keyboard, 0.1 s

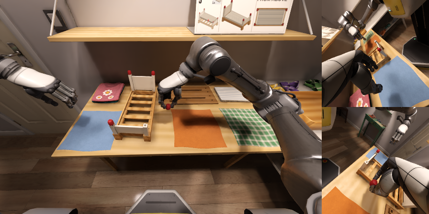R 32 323 329, 1 100 0, -100 1 -9, 7, tips 16 34 134, 17 67 135, 7 48 68, -11 47 60. L -393 295 310, 0 99 14, -100 0 -1, 49, tips 13 -18 134, 25 -84 135, 6 -83 135, -11 -84 131. Base. Head 0 45. Camera 1277, 0 71 70, 100 0 0

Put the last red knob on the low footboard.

R> a11 r2 s9 q3 x7 L> x1
